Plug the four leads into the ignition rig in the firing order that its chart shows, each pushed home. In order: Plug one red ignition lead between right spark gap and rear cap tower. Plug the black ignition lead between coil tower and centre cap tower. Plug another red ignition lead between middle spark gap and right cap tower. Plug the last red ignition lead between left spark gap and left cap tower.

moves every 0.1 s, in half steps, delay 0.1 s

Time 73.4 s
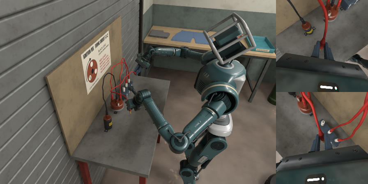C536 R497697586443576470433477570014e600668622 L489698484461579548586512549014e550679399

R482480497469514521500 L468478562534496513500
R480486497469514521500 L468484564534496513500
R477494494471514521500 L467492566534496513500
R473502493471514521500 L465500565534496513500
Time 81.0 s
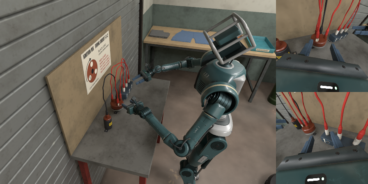C536 R501712581415531459457500590060e622685624 L488712510444530577581500559060e567708409

R549478495 L545480479
R528486497 L526488489
hold
L502498501
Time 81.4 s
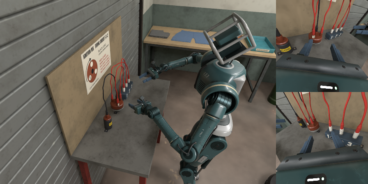C536 R511708580415531459457501590060e628681626 L497708506444530577581500559060e572709405

hold
R501500498
hold
hold
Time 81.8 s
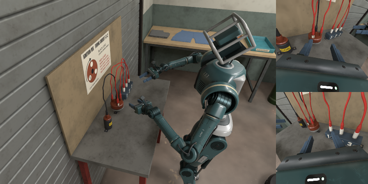C536 R511708580415531458457501590060e628681626 L497708506444530577581500559060e572709405

hold
hold
hold
hold
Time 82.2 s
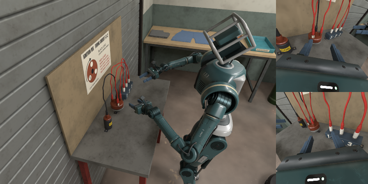C536 R511708580415531458457501590060e628681626 L497708506444530577581500558060e572709405

hold
hold
hold
hold
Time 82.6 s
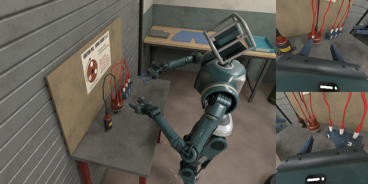C536 R511708580415531458457501590060e628681626 L496708506444530577581500558060e572709405

done
